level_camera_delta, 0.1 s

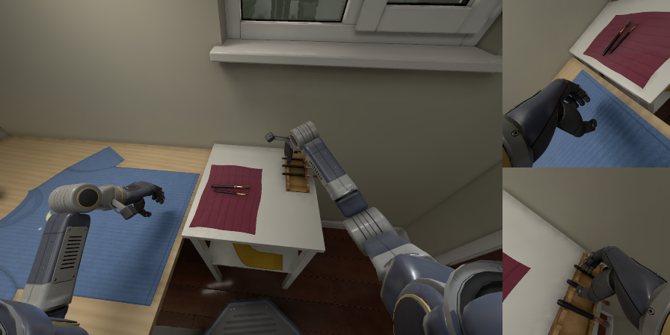R 156 555 554, 1 100 0, 11 0 99, 34, tips 15 22 125, 24 72 126, 6 71 125, -10 40 66, -21 40 59. L -330 560 322, 0 100 0, -38 0 -92, 39, tips 15 -20 124, 21 -74 125, 4 -74 125, -12 -75 122, -28 -76 109. Base. Camera 1422, 0 75 67, 100 0 0

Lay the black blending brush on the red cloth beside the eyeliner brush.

R539503522501500500501t500500500i500500500m500500500r500500500l500500500 L500500500500500500501t500500500i500499500m500500500r500500500l500500500
